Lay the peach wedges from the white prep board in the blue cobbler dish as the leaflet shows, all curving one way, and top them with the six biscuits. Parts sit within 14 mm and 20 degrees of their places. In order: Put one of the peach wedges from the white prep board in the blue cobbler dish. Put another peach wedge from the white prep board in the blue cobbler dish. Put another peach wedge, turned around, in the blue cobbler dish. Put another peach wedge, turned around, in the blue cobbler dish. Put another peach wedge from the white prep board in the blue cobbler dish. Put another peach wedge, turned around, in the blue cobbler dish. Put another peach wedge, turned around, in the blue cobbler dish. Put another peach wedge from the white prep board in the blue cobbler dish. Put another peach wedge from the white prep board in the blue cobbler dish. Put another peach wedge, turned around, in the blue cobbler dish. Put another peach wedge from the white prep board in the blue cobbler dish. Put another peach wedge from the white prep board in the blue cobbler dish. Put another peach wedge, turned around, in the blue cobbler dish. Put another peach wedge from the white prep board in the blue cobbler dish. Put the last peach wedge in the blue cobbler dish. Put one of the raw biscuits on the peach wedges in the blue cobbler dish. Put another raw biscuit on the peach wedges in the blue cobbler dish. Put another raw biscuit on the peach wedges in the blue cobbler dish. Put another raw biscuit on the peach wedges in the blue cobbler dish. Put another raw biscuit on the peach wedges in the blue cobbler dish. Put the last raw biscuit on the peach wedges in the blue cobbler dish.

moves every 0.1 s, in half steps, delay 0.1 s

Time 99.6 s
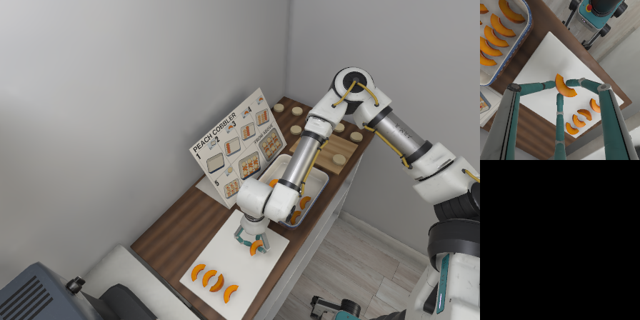C551 R504730346498600501460500408025t500483699i518510699m484509699e569624399

R563498665
R563498663i494497498e630522572
R563498665504500501500t500501500e631524563
R563498665505498503500e630526553
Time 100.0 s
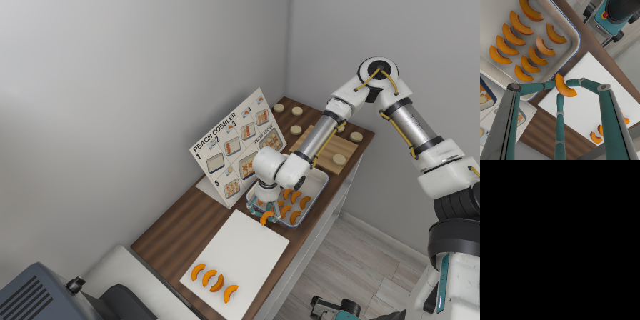C551 R514730373496600502460500408025t500483699i518510699m484509699e590626412

R563498665m504500499e629538547
R563498665503498503500e630556543
R563498665i493497498
R564500667505500503500
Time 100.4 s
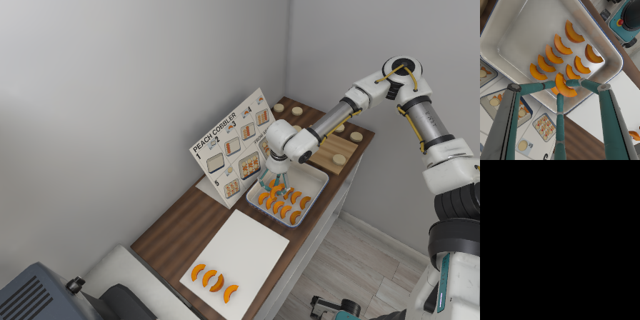C551 R523730400494600503461500408025t500483699i518510699m484509699e610632421

R561512657
R556530640504500501500
R542542608
R528546567e529540506
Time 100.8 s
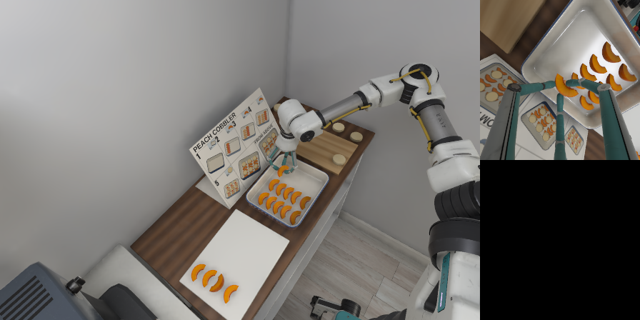C551 R532733424493600504461501408025t500483699i518510699m484509699e626640424

R516538533
R508522512
R503508503502500501500
hold
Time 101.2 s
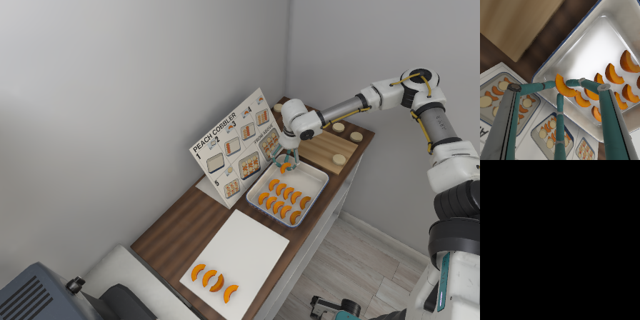C551 R535738431493600505461502408025t500483699i518510699m484509699e630645425

hold
R499498496
hold
hold
hold
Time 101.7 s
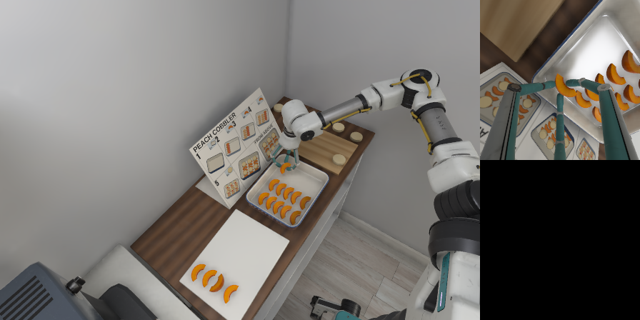C551 R535739431493600505462502408025t500483699i518510699m484509699e630645425

hold
R499496496m503500500
hold
hold
Rm504500499
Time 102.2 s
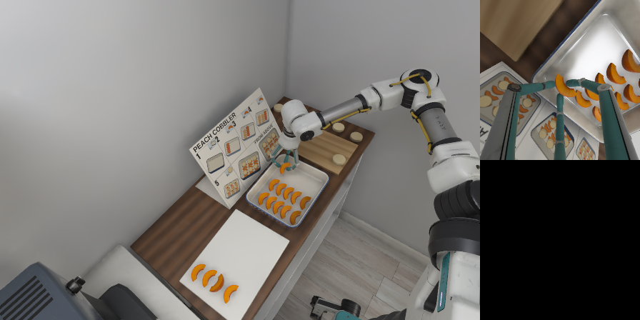C551 R534739431493600505462502408025t500483699i518511699m484510699e629645425

hold
hold
R501514498500494500500
R501532498499490498500
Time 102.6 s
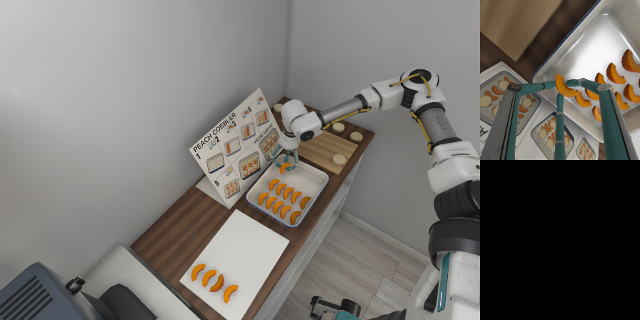C551 R534739431493600505462502408025t500483699i518511699m484509699e629645425

R504542499499488498500
R502540499499490498500
R503530497
R501520498
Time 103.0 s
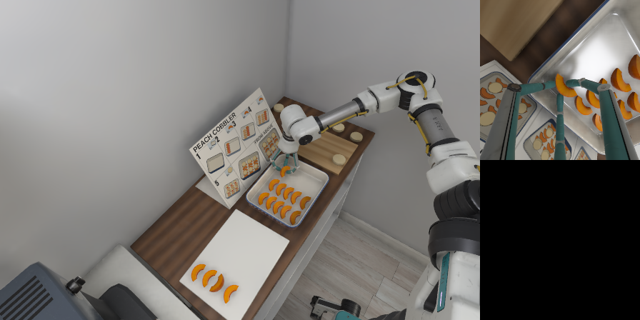C551 R535744431494600504467502406025t500483699i518511699m484509699e628647425

hold
R501504498
hold
hold
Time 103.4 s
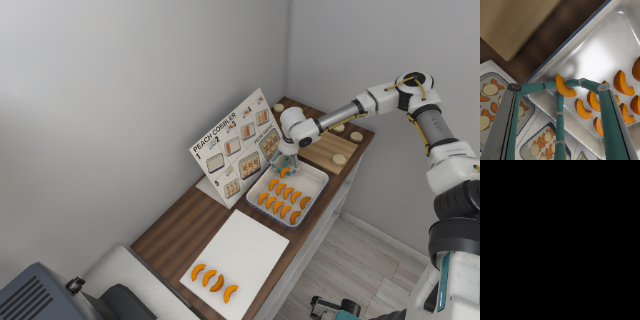C551 R535747431494600504468502405025t500483699i518511699m484510699e628648425

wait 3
R501498498
hold
hold
Ri497498499m502500499
Rt500499500i500499500m501500500
Ri501501500m499500500
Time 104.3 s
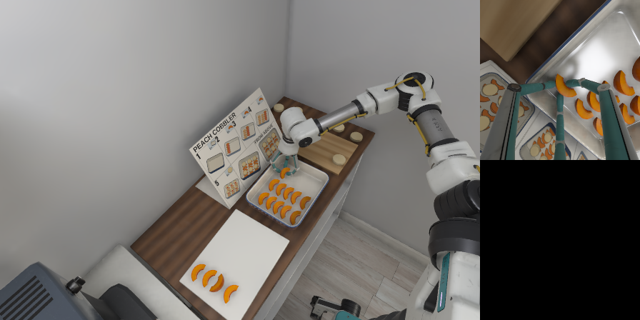C551 R535747431494600504468502405025t500483699i518511699m484510699e628648425

R501498498t500498500i502501500m498501500
Rt500498500
Rt500498500i502501500
R501498498m499501500
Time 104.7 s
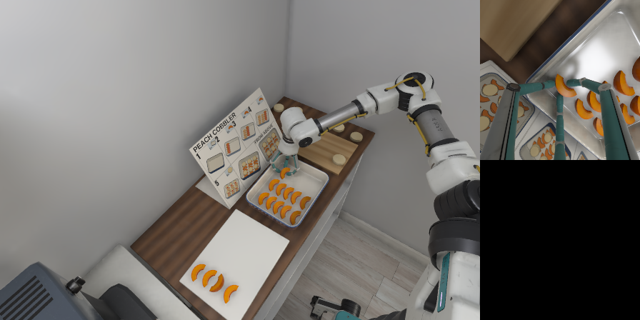C551 R535747431494600504468502405029t500481699i520512699m482510699e628648425

hold
R501488496i501501500
R501472496
R491442478t500499500
R479410450t500498500i499499500e486466496
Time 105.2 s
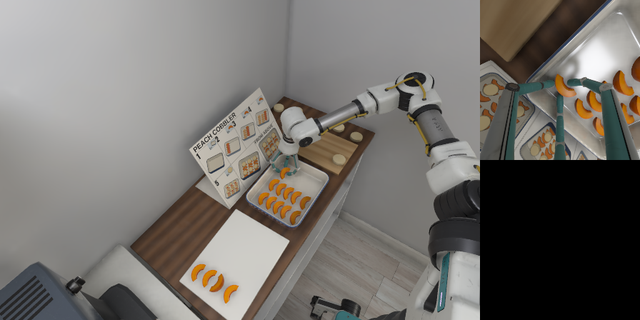C551 R535747431494600504468502405032t500480699i521512699m481511699e628648425

R462402413e465458494
R446416380499500498500e443454492
R437446358499502496500e419458488
R431470345e399468484
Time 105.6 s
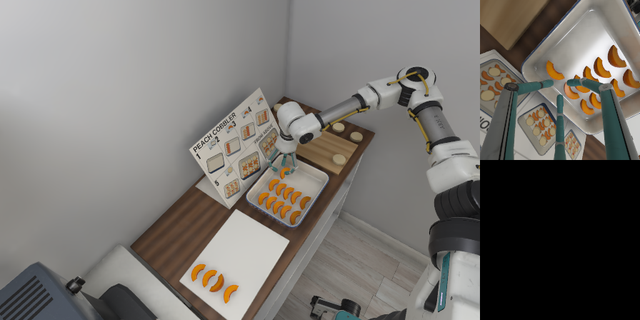C551 R530733421493600504468502405032t500478699i520512699m481511699e624642424

R430486341497504497500m499500500e389474478
R431494337e383478472
R431496337498502499500e379480465
R430498335497502497500e374480456
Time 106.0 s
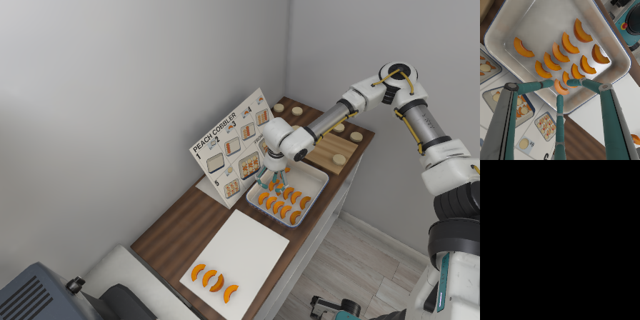C551 R519730396495600504466502406033t500478699i520512699m480511699e607636421

R428498336e374482448
R429498337495504497500e374488439
R429498337e375490431
R429496337498504499500e377494422
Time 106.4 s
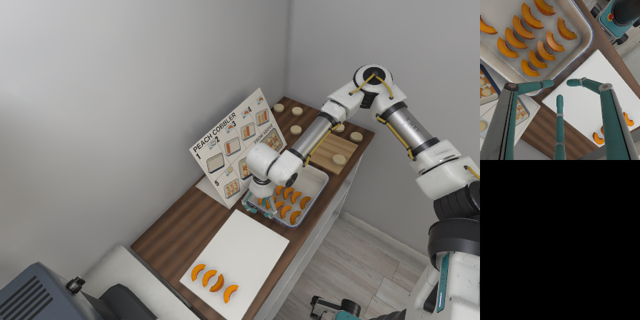C551 R508730371497600503465502406033t500478699i520512699m480511699e586633413

R431498337498502499500e381498414
R429498337498502499500e382506405
R429498337498502499500e388506397
R428498336498504499500e394508389
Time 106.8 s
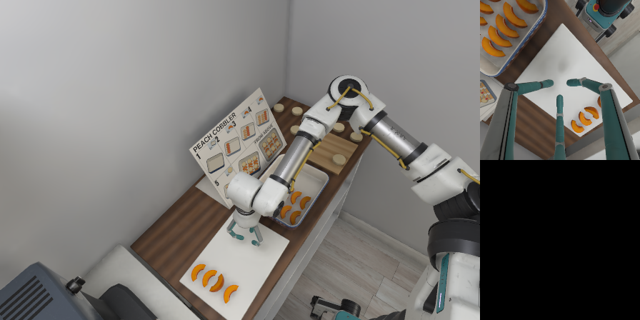C551 R496730346499600502463501407033t500478699i520512699m480511699e566632399

R433506343e403520389
R439520357498502499500e414530394
R452532387e435534415
R470540426e459534445
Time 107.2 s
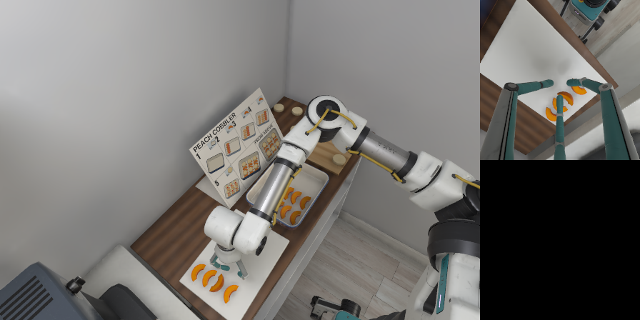C551 R485731321500600501462501408033t500478699i520512699m480511699e550634381

R486534458e479522471
Re490514488
hold
hold
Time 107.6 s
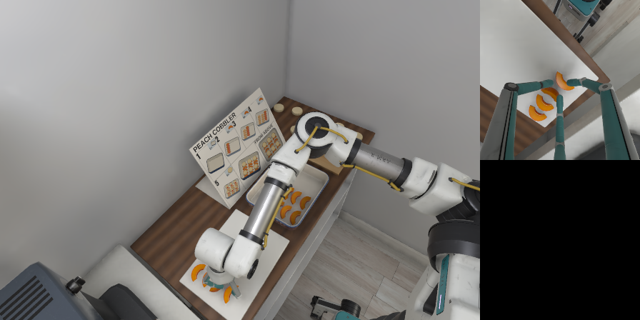C551 R481736312501600500462501408033t500478699i520512699m480511699e544638373

hold
hold
R499518498t500497500i502501500m498501500
R499538496
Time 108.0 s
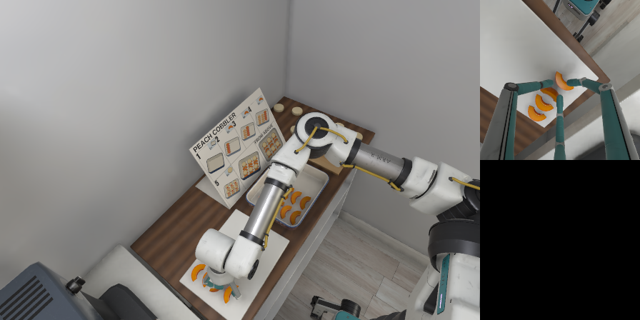C551 R481737312500600500462500408033t500478699i520512699m480511699e544638373

R499550496500498500500
R499548496
R499534496
R501524496
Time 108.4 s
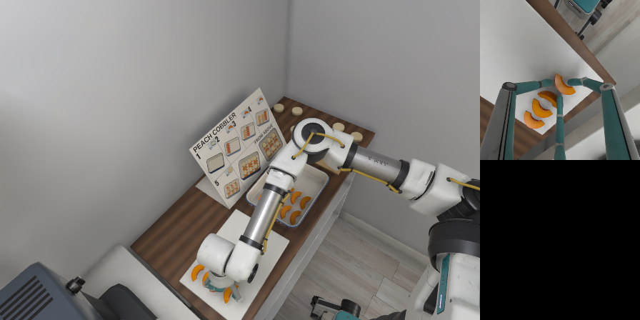C551 R481744311500600500462500407038t500475699i522513699m478512699e543642373

hold
hold
hold
R501500498
hold
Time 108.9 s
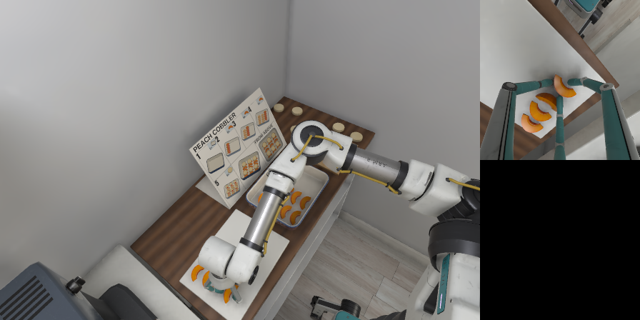C551 R481746311500600500463500407037t500475699i522513699m478512699e543644373

Rm500501501
Rt500502501i499499501m502500501
Rt500504500i497498500m504498500
Rt500504500i496498500m504498500
R501502498500500500500t500505500i495498500m505497500
Rt500505500i496498500m504498500
Rt500499500i501500500m504498500
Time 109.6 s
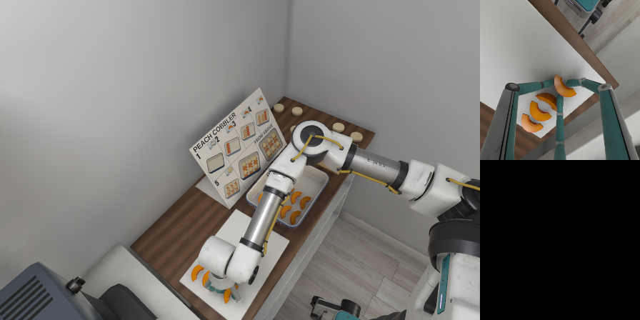C551 R481746311500600500463500407030t500479700i519511700m482510700e543644373

Rt500503499i496497499m504498499
Rt500504498i494496498m506497498
R503498497
R504484499
R506462507i495498499
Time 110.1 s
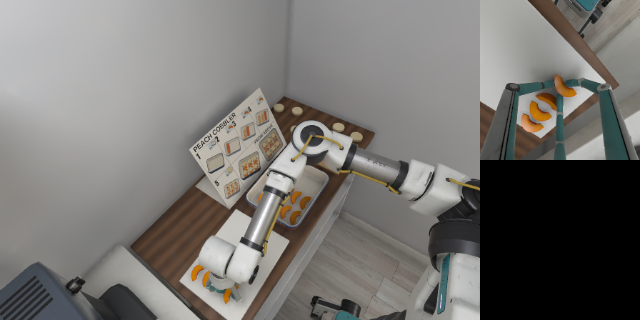C551 R481746311500600500463500407026t500481699i518510699m483509699e543644373

R518428532t500502500
R535406563e552438564
R554412599m504499499e572438587
R570434625e589450603
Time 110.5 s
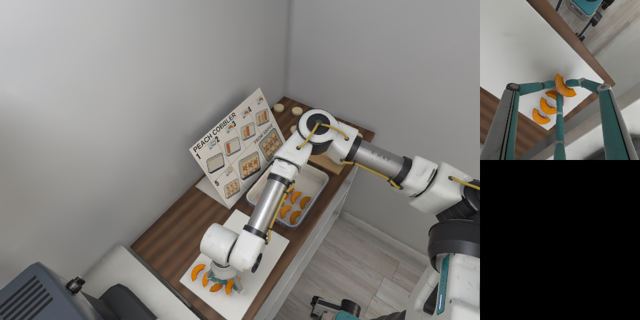C551 R484736317499600500462500407025t500482699i518510699m484509699e546639378

R579462641e602470612
R584482648m505499499e611490613
R584494650e617496607
R583496648e621506600
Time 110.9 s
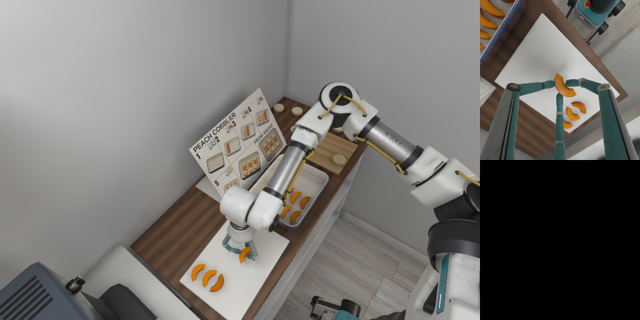C551 R496730340499600500462499407025t500482699i518510699m484509699e562632395

R583498648t500502499i494497498m505500499e624504588
R583498648
R584498650
R584500650t500502500e634522565
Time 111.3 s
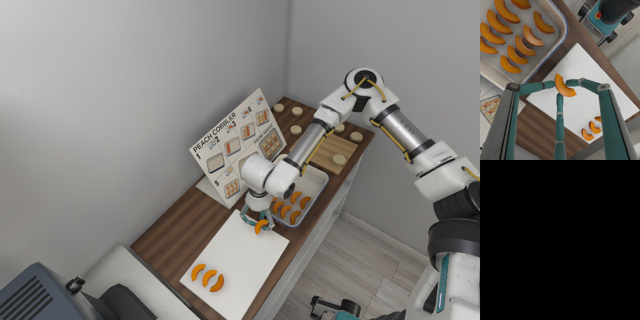C551 R509730364499600499463499407025t500482698i518510699m484509699e581632410

R584500650e635518554
R584498650
R584498650502502499500
R584498650
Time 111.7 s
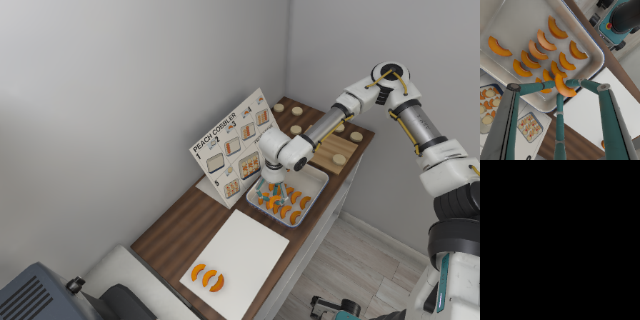C551 R522730389499600499463499407025t500482699i518510699m484509699e603635420

R584500650e621530521
R583504648e610530513
R575522634e592530508
R564540612
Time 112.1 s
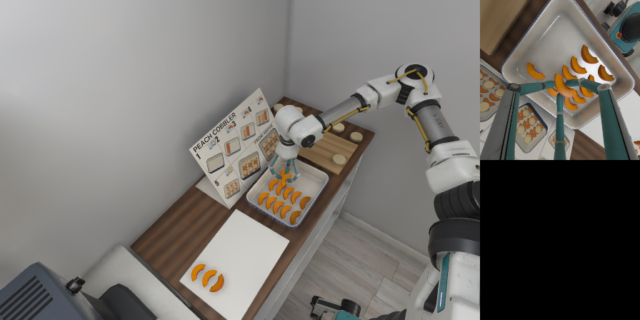C551 R535731413499600499462499408025t500482699i518510699m484509699e623640424

R544548577
R525546543
R511532517
R506516505t500501500m505500499
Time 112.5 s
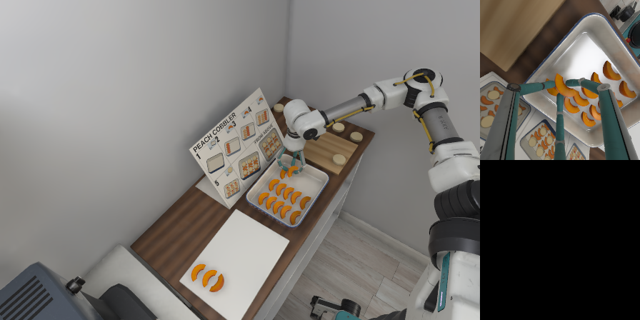C551 R541738425500600499462499408025t500482699i518510699m484509699e631645425

Ri493498498
hold
hold
R499514496i493497498
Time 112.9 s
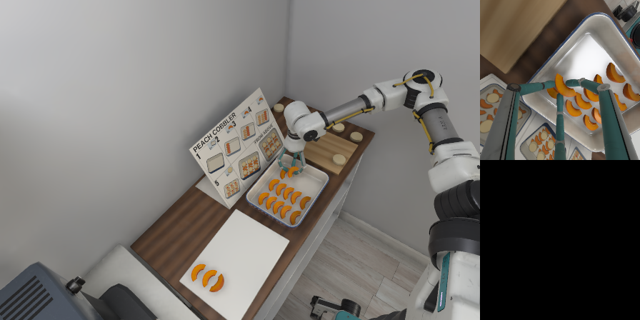C551 R542740426500600500462500408025t500482699i518510699m484509699e632646425

R499530496
R499538496
R499538498500498500500
R499528498
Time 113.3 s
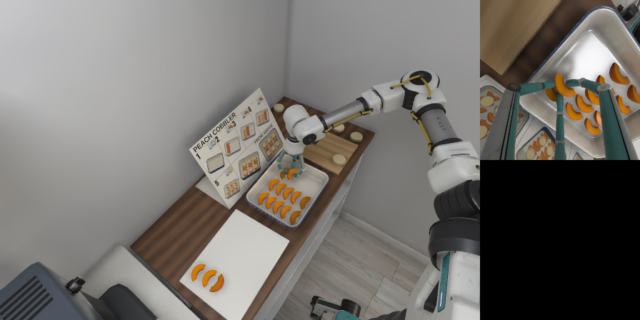C551 R542744426500600500462500408025t500482699i518510699m484509699e631647425

R499520496
hold
hold
hold
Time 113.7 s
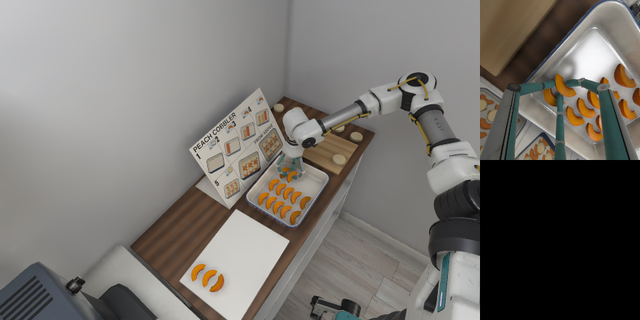C551 R541748426500600500463500407025t500482699i518510699m484509699e630648425

R501498498
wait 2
Rt500501500i497499499m502500500
Rt500499500i500499500m501500500
Ri501500500m499500500
Rt500498500i502501500m499501500
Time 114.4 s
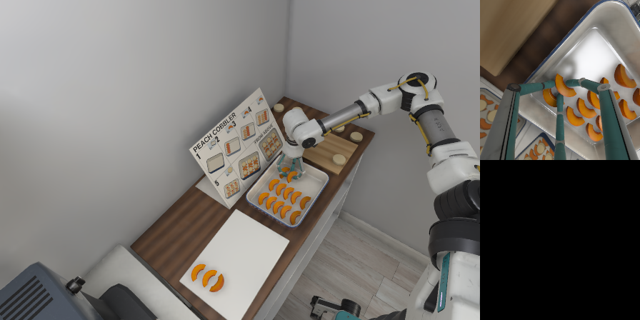C551 R541748426500600500463500407026t500481699i518510699m484510699e630648425

Rt500498500m498501500
Rt500498500i502501500
Ri501501500m499501500
Ri501501500
R501488496
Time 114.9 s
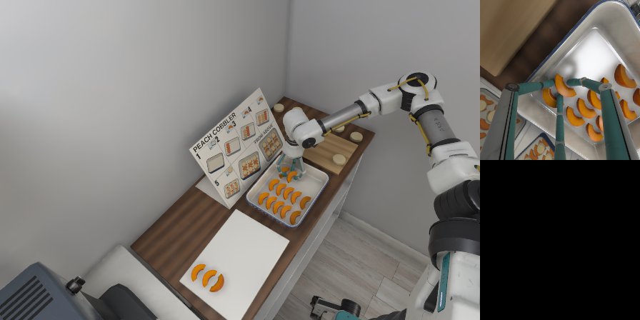C551 R541748426500600500463500407031t500479699i521511699m482510699e630648425

R498472494
R490442480500508500500t500499500i499500500m499501500e495478497
R474410455500524500500e486462496
R455402424500542500500
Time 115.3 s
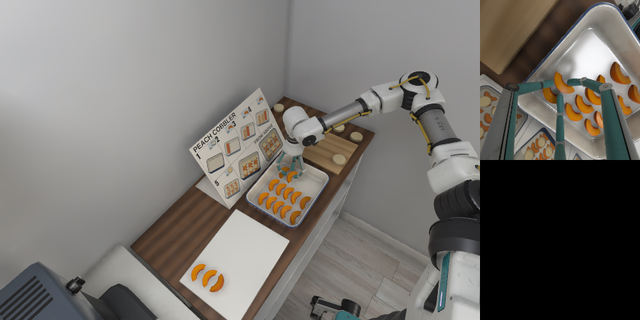C551 R541743425500600500461500408032t500478699i521512699m481511699e630647425

R435416394500560500500
R422442371499572498500
R412468359499582498500e390460482
R411484353499590498500e380460475
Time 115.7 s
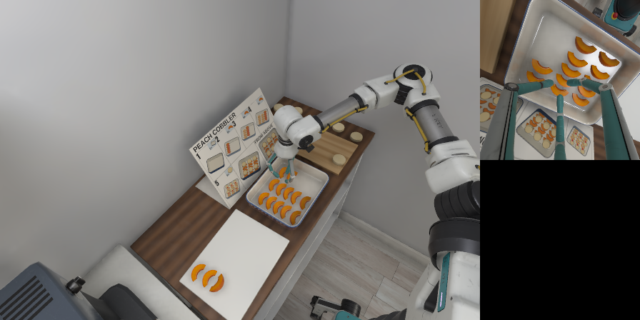C551 R530731409500600500434500425033t500478699i520512699m481511699e622640424

R408492352500596500500e373464467
R410496351498600501500e374472460
R410498349498604501500e371476451
R410498351498606501500e372476442
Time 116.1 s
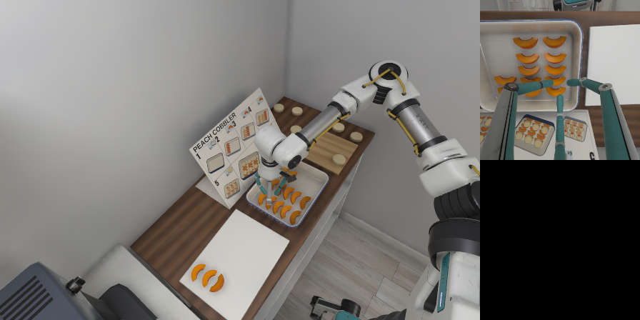C551 R516730386500600500405500468033t500478699i520512699m481512699e601634419

R410496349499606502500
R410496349501606502500
R410498349501604502500e374486412
R410498349498602501500e380488404
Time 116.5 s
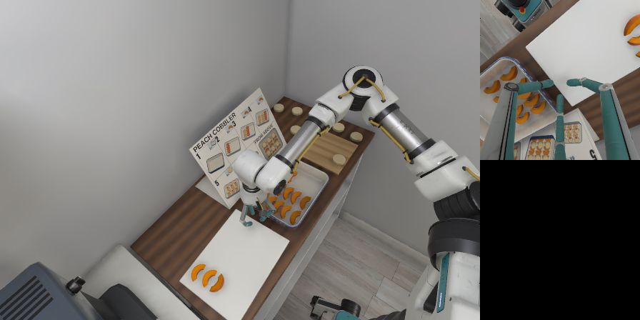C551 R501729363500600500403500525033t500478699i520512699m481512699e579630408

R410498351498600501500e386490396
R410498351499598502500e392496390
R410498351501594502500e398498380
R414506357501586502500e406510380
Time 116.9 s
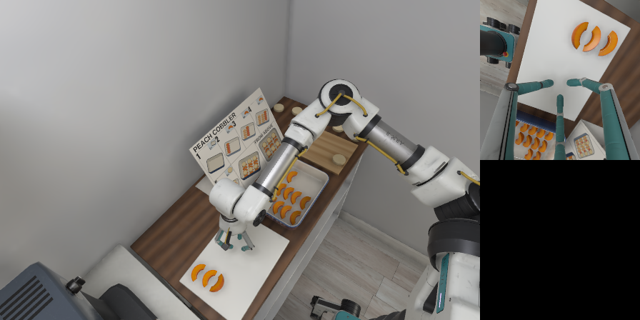C551 R487730340500600500430500571033t500478699i520512699m481512699e560628391

R422520369501576502500e415522383
R440532395499560502500e435528407
R461538432499544502500
R479532464499526502500
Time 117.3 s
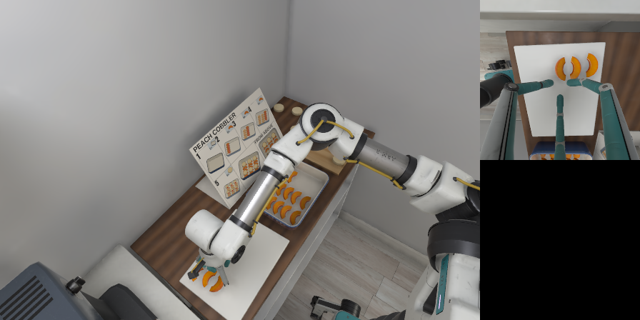C551 R475733320501600500464500593033t500478699i520512699m481512699e546630373

hold
R498510494500506500500
R501502496
hold
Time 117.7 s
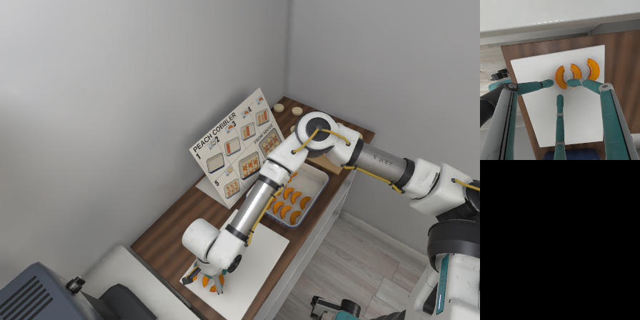C551 R473737317500600500472500596033t500478699i520512699m481512699e543632369

hold
hold
R501518498t500497500i502501500m497501500
R501538498
R501550498
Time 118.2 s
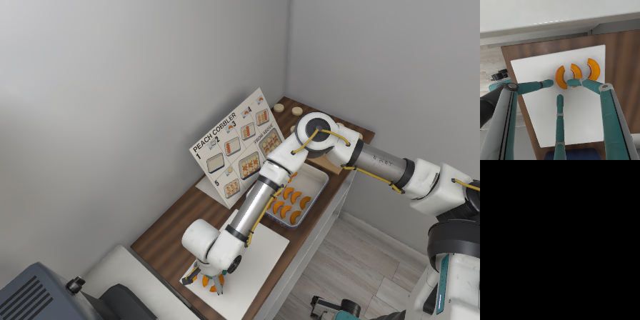C551 R473737317500600500472500596033t500477699i520512699m480512699e543633368

R501548498
R501536498
R501524498
hold
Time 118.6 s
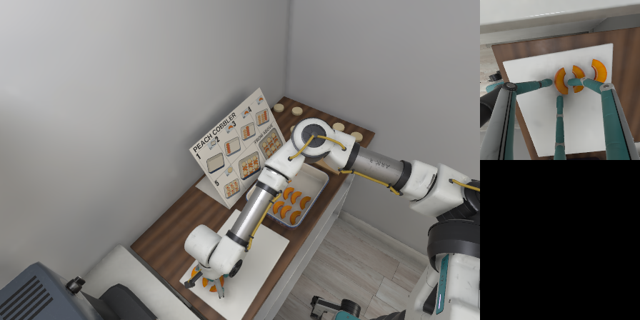C551 R473745317500600500472500596038t500475699i522513699m478513700e542637368

hold
hold
R501500498
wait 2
Rt500504500i496498500m504498500
hold
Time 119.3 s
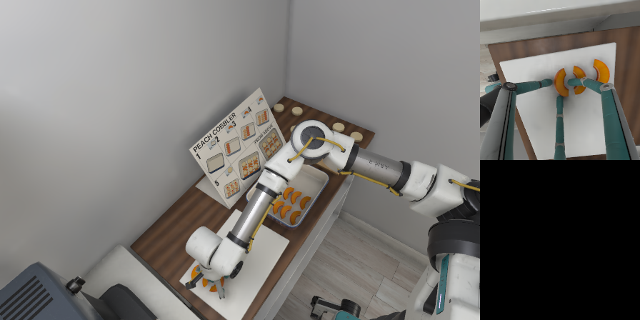C551 R473746317500600500472500596038t500475699i522513699m478512699e541638368

Rt500504500i496498500m504498500
Rt500504500i496498500m504498500
Rt500505500m504498500
Rt500499500i501500500m504498500
Rt500503499i496497499m504498499
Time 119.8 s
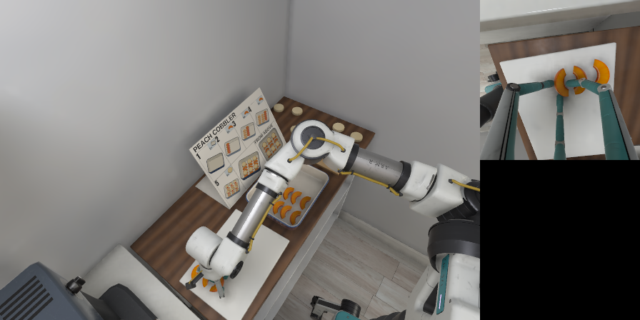C551 R473746317500600500472500596028t500480700i518511700m482510700e541638368

Rt500504498i494496498m505497498
R501490498t500505499m505497498
R502474499
R513446515501490502500m505499499e519466522
R530416539501472502500m503500499e536448546
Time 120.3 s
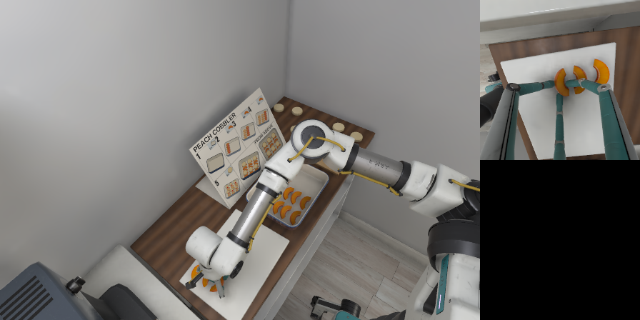C551 R473745317500600500472500596025t500481699i518511699m484508698e542638368

R554408570500448500500e560440576
R575422597500426500500
R589446618499408498500
R596472628501396498500i495496498m503501500e601494622
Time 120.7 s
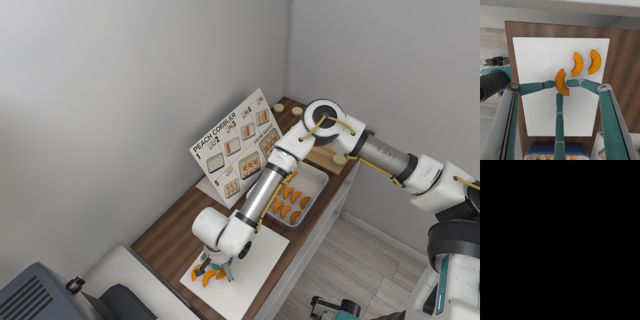C551 R479733326499600500451500587025t500482699i518511699m485508698e550629379

R599486631501388498500e608504618
R599494631502380499500e617510613
R601496631502376499500e620514604
R602498633502372499500e629518597
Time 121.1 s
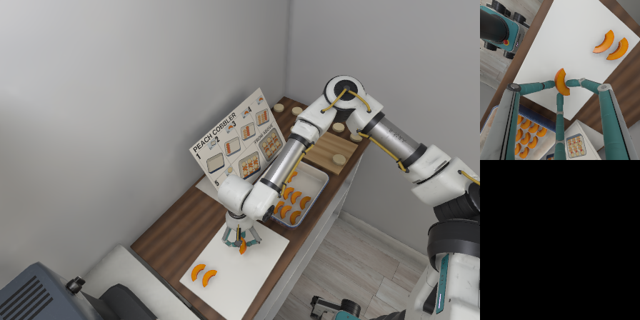C551 R495730348499600500411499545025t500482699i518511699m485509699e567628398

R601498631501370498500e632524588
R601500631501368498500e636528579
R601500631501366498500e639532569
R601498631502368499500e642530558
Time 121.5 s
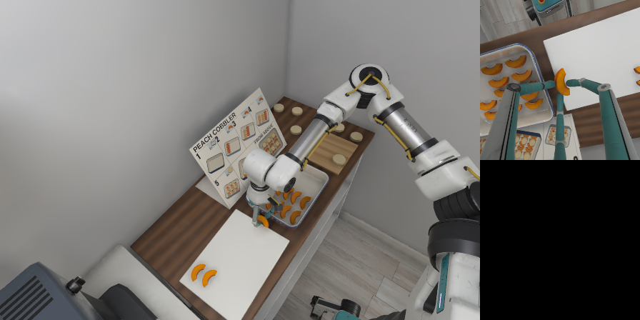C551 R510730369499600500403499477025t500482699i518511699m485509699e588631413

R602498633502370499500
R600498633502372499500
R599500631502376499500
R599502631502382499500e639538519
